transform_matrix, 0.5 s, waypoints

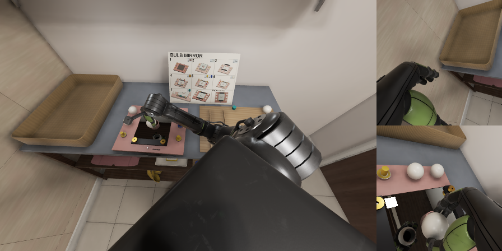R 479 -178 105, -1 0 -100, 99 -12 -1, 41, tips 15 19 124, 24 75 125, 6 74 125, -10 43 56, -22 42 51. L 442 274 450, 0 0 -100, -100 0 0, 96, tips 15 12 123, 21 -106 124, 4 -106 125, -13 -107 122, -28 -104 102. Base. Head -44 55. Camera 75 -49 621, 41 -40 -82, -69 -72 0
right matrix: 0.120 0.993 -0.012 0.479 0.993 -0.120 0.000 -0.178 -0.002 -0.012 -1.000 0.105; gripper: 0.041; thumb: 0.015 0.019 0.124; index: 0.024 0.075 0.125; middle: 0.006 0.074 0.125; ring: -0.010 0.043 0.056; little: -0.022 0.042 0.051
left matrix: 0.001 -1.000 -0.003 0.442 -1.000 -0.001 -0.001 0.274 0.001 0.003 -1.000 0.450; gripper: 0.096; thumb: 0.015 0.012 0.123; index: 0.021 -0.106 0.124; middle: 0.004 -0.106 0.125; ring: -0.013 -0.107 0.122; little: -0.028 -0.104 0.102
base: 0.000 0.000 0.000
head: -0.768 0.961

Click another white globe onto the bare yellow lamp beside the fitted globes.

right matrix: 0.112 0.994 -0.001 0.562 0.994 -0.112 -0.001 -0.062 -0.001 -0.001 -1.000 0.094; gripper: 0.026; thumb: 0.017 0.039 0.120; index: 0.023 0.064 0.123; middle: 0.006 0.064 0.122; ring: -0.010 0.042 0.056
left matrix: 0.001 -1.000 -0.002 0.442 -1.000 -0.001 -0.002 0.275 0.002 0.002 -1.000 0.449
head: -0.765 0.961
